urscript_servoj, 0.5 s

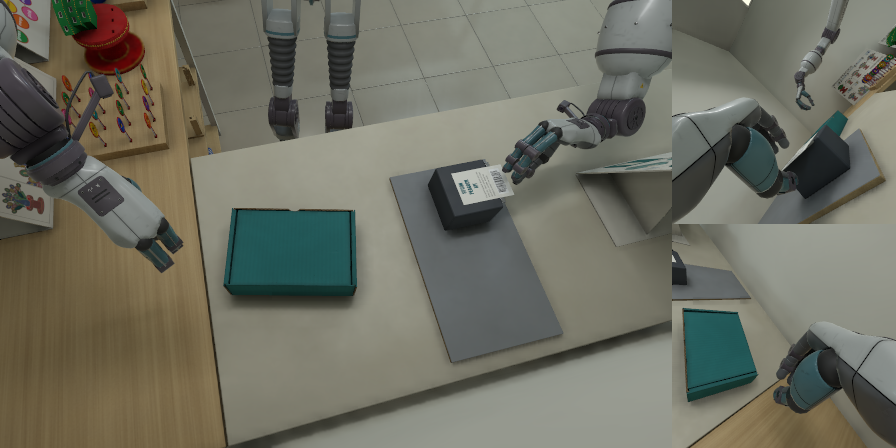R joints 101 50 -100 93 93 -43 -6, 760 -181 1047, -1 0 -100, 68 74 0, 13, tips 22 41 153, 30 75 155, 6 75 155. L joints 18 79 -46 86 17 62 29, 523 469 919, 56 -60 -57, -17 59 -79, 42, tips 22 -27 153, 30 -89 155, 5 -90 154. Torso joints 547. Base. Camera 977 75 1633, -40 2 -92, -4 100 4
servoj([1.7658, 0.8669, -1.7431, 1.6209, 1.6254, -0.7503, -0.1034]) # right
rq_move(227) # right
set_thumb([0.022, 0.041, 0.153]) # right
set_index([0.030, 0.075, 0.155]) # right
set_middle([0.006, 0.075, 0.155]) # right
servoj([0.3107, 1.3816, -0.8000, 1.5040, 0.2981, 1.0838, 0.5126]) # left
rq_move(164) # left
set_thumb([0.022, -0.027, 0.153]) # left
set_index([0.030, -0.089, 0.155]) # left
set_middle([0.005, -0.090, 0.154]) # left
set_torso([0.547])
set_base([0.000, 0.000, 0.0000])

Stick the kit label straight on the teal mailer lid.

rq_move(228) # right
set_middle([0.006, 0.075, 0.154]) # right
servoj([0.3203, 1.3476, -0.8008, 1.5248, 0.2790, 1.0361, 0.5043]) # left
set_base([0.000, 0.000, 0.0001])
